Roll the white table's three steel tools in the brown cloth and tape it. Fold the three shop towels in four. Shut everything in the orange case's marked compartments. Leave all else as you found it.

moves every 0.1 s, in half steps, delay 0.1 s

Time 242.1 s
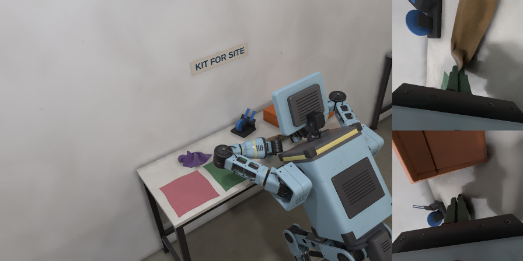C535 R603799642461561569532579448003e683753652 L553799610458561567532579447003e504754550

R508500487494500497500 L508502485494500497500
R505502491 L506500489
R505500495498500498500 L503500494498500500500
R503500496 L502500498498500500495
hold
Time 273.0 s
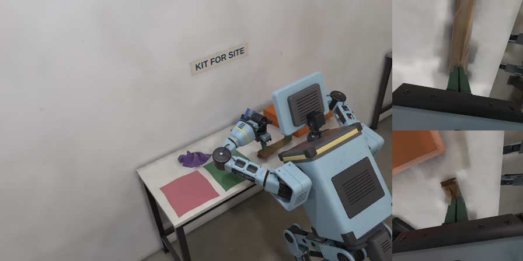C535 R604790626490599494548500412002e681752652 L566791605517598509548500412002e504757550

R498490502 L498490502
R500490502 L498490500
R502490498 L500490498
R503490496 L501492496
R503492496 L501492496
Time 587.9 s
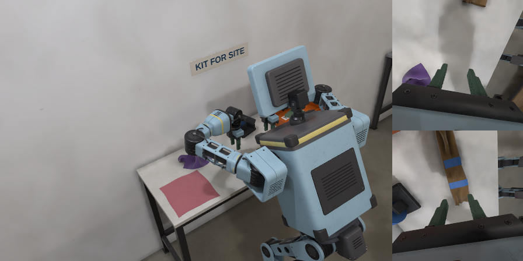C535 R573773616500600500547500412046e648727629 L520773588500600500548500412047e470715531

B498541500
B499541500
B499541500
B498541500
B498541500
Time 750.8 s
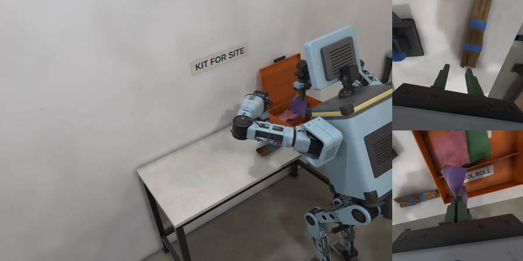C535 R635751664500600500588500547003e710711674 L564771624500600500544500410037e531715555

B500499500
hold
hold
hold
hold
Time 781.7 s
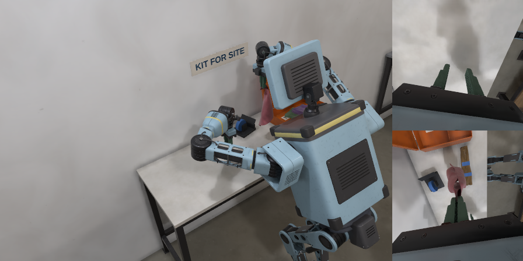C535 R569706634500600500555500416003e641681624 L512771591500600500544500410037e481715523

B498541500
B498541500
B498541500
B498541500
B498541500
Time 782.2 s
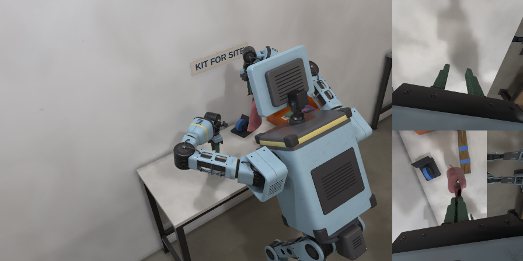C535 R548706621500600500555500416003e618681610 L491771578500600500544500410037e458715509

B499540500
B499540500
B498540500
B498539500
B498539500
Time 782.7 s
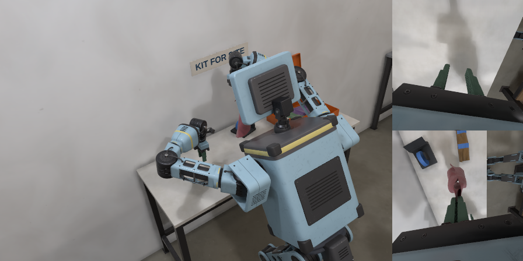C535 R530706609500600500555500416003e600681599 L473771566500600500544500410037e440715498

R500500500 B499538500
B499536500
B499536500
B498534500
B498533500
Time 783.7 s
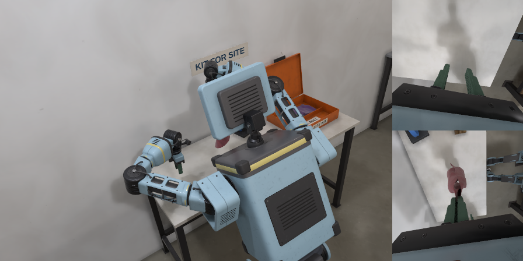C535 R500706591500600500555500416003e572681581 L443771548500600500544500410037e412715480

B499524500
B499522500
B499520500
B499518500
B499516500
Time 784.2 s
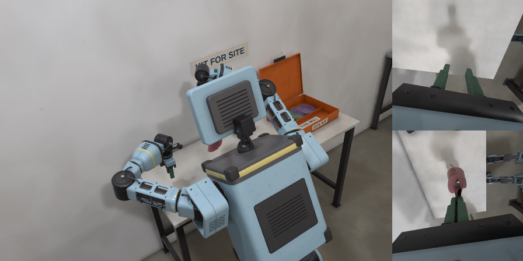C535 R490706584500600500555500416003e560681573 L433771541500600500544500410037e400715473

B499514500
B500512500
B500509500
B500507500
B500505500
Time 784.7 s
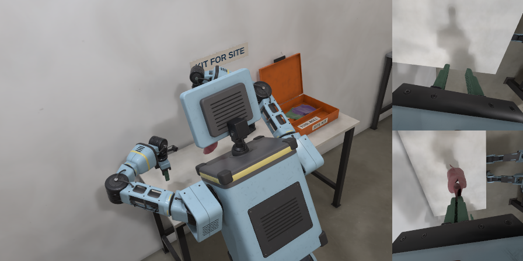C535 R484706581500600500555500416003e555681570 L428771538500600500544500410037e395715469

B500503500
hold
hold
hold
R509510520500486500500 L497500504
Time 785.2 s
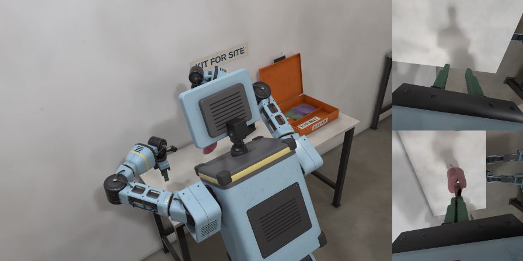C535 R484706581500600500555500416003e554681570 L427771538500600500544500410037e394715469

R518518539500470500500 L493500505
R523524548500464500500 L493500507
R523522550500464500500 L493498507
R521522546500464500500e518512513 L493498507
R521522546500464500500e519504509 L493500505
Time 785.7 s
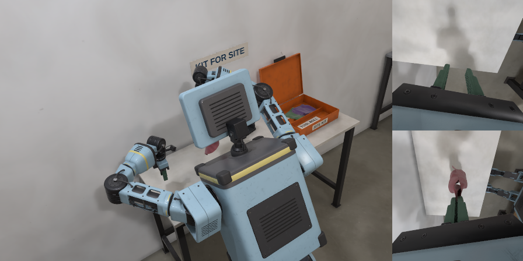C535 R489711591500600500575500434003e557685574 L425771539500600500544500410037e394715470

R521522548500464500500e515506508 L493500505
R521522548500464500500 L493500507
R521526548500468500500 L493500507
R521528548502472502500 L493500507
R519534547502480502500 L493498507
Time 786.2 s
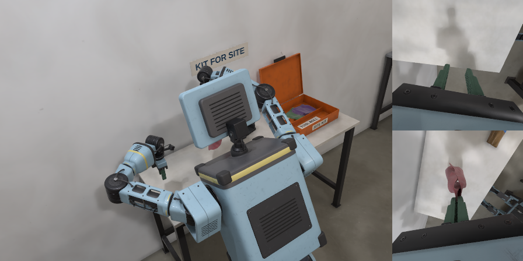C535 R494717604501600500592499461003e561688577 L423771541500600500544500410037e394715470

R517536547500488500500 L493498507
R513540536 L493500507
R507542521 L493500507
R499542494 L493500505
R491538466 L493498505
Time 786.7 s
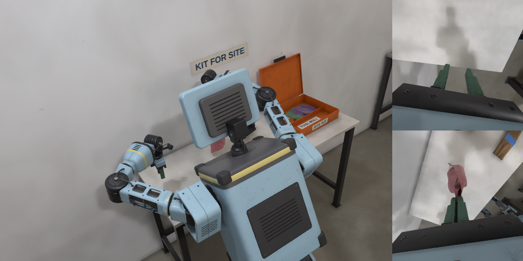C535 R498728613500600500595500469003e564694581 L421770543500600500544500410037e395716471

R482536445 L493498505
R476538432 L493500507
R475540427 L493500507
R475544427 L493500507
R477546428e494506501 L493498507
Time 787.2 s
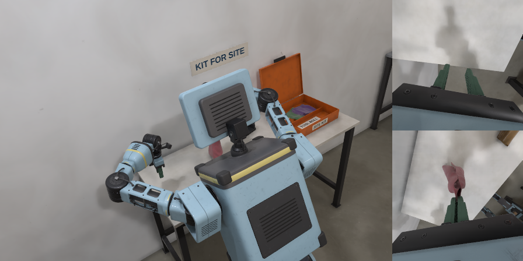C535 R492740595500600500595500468003e566698583 L419770545500600500544500410037e395716472

R477548426 L493498507
R477548428 L493498507
R475550427 L493500507
R474554429 L493500505
R474558429 L493500505
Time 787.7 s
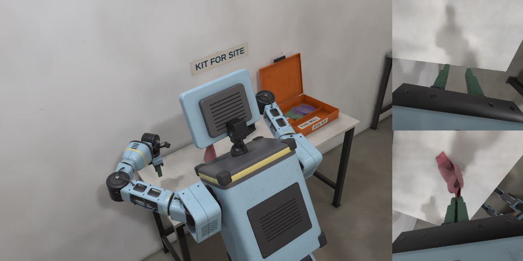C535 R486752577500600500595500469003e563701583 L418770546500600500544500410037e395716473

R477562428e464528499 L493500507
R477562428e462534498 L493500507
R476562430e457528493 L495498507
R476560434 L495498507
R479562436 L493500507
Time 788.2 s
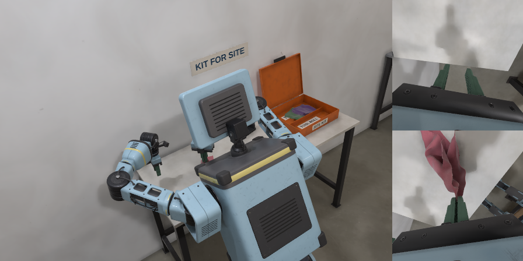C535 R480768558500600500595500469003e554707582 L416769548500600500544500410037e396716474

R481558440500500500500 L493500507
R482556447 L493500505
R482554449 L493500505
R484554449 L493500507
R485554453 L493500507
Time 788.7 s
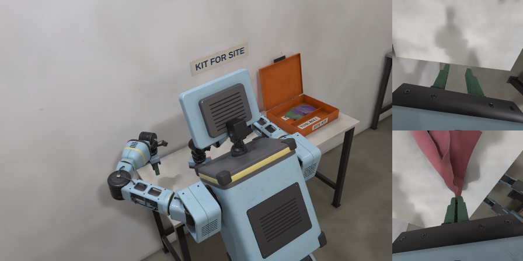C535 R474786541500600500595500469003e540716578 L414770550500600500544500410037e396716476

R486552457 L493498507
R486550459 L493498507
R487546466 L493500507
R490540472 L493500505498500500500
R493526481 L493500507
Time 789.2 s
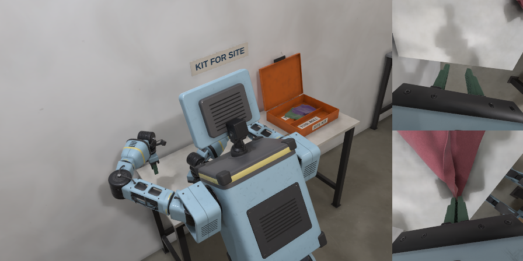C535 R471798532500600500595500469003e533723574 L412769551500600500544500410037e397716477

R496516487 L495500507
R499508496 L495500503
hold
hold
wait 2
R500500500500500500506
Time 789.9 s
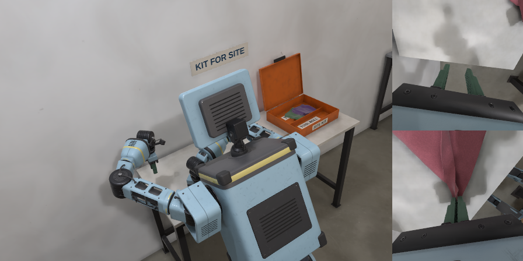C535 R470801530500600500595500469003e531725572 L411769552500600500544500410037e397716478

hold
hold
hold
R500500500500500500510
hold
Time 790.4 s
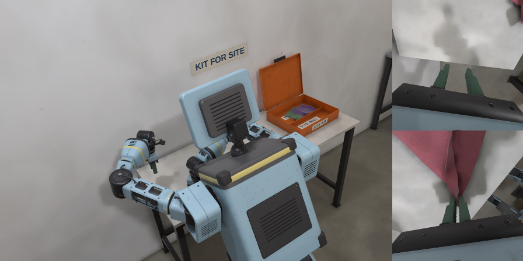C535 R470801530500600500595500469008e531725572 L411769552500600500544500410037e397716478

hold
hold
R500500500500500500508
hold
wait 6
R500480500500500500503
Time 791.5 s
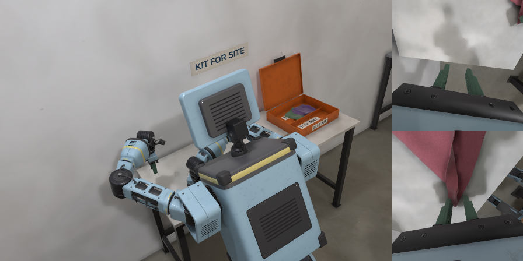C535 R470801530500600500595500469026e531725572 L411769552500600500544500410037e397716478

R500460500500500500504
R501452506500504500500
R504452515500508500500
R507448531500516500500e523464512
R509446544500524500503
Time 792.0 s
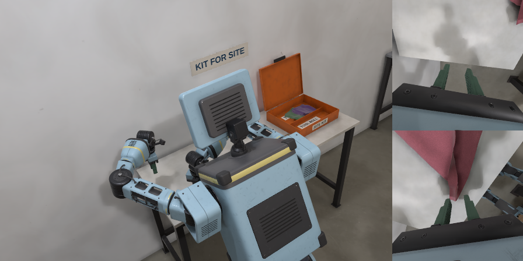C535 R471791531500600500594500466030e533720573 L411769552500600500544500410037e397716478

R510444556500532500500
R513444563500536498500
R513442563500536498500
R511444560500536500500
R508446556500534500500
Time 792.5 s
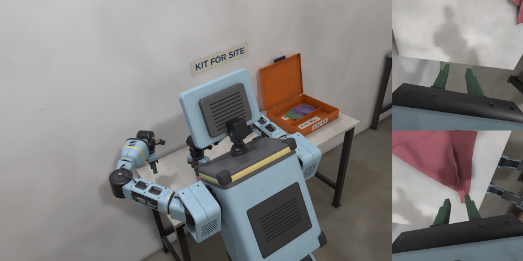C535 R473776546500600500580500441033e543711578 L411769552500600500544500410037e397716478

R506450552500534500500
R505452547500534500500
R505454545500534500500
R504460541500530500500
R503466533500526498500
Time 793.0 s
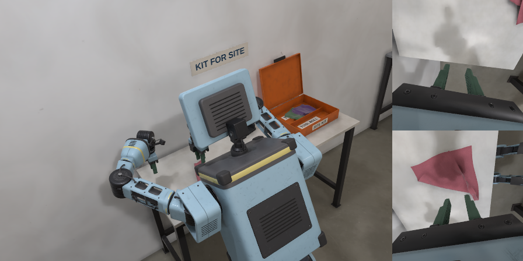C535 R475762560500600500557500418033e550705580 L411769552500600500544500410037e397716478

R500476524500518498500
R500484516500510500500
R501492506500506500500
hold
R500500500
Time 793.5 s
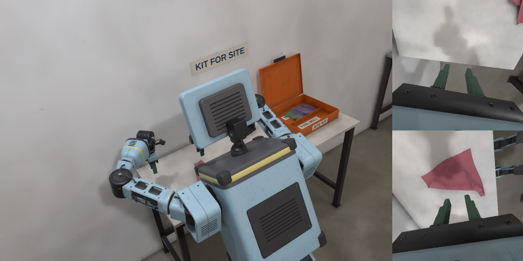C535 R476756565500600499544499410033e551702580 L411769552500600500544500410037e397716478

hold
R506502503 L504500501
R535508509e535496511 L520502503
R566512516e568494520 L539506508500500500497
R584514521e583504525 L549508512
R584514521e584506521 L549508512
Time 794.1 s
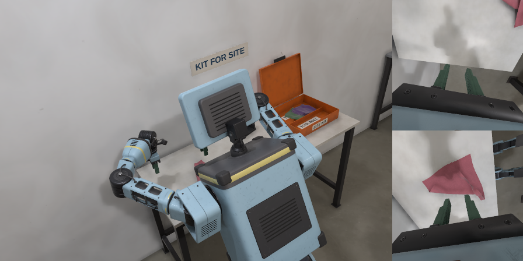C535 R485758568500600500544500410033e563702584 L416770553500600500544500410034e398716480

R582516523500500500500 L551510512
R582514523 L557510513502502500500
R584516521 L564512516502504500500
R586516521 L574514519500506500497e526496540
R583518525 L582516523500508500497
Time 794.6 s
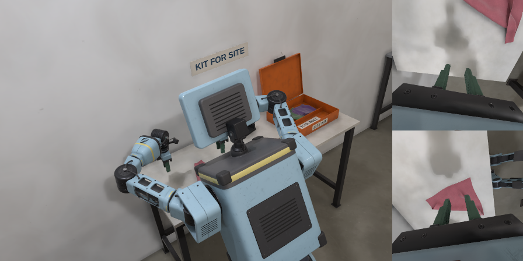C535 R507762574500600500544500410033e586705587 L431773557500600500543500410034e403716489

R581520527 L585516525500508498500
R579522526 L587516525500508498500
R579524526e581516484 L587516524500508500500
R581524527 L587518524500508500500
R579522526 L587518524500508500500
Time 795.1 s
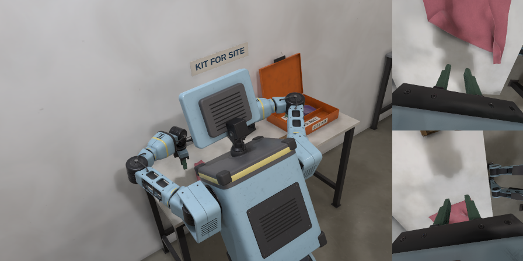C535 R527768580500600500544500410033e604710585 L452777564500600500536500407031e411718500

R571520523 L587516525500510500500
R562516520 L585518523500510498500
R545512513 L580522522502508498500
R527508508 L574524519502506500500
L560530515500504500500
